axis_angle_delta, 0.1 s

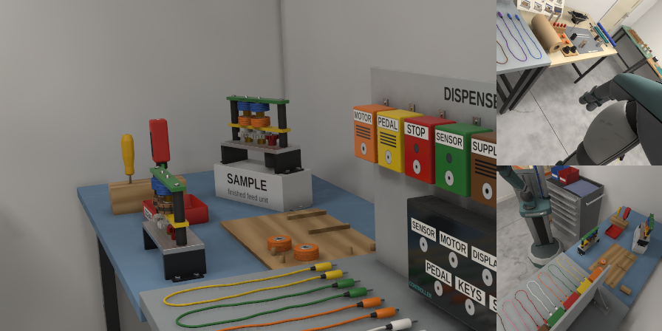R 588 -332 1205, 0 0 -100, 83 -56 0, 96, tips 15 -12 123, 21 106 124, 4 106 125. Base. Camera 1139 -930 1320, -28 94 -20, 96 27 -6

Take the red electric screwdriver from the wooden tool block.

position: -0.1 0.0 0.0; rotation: -0.58 0.04 -0.82 0.1
base: -2.2 -0.1 7.0
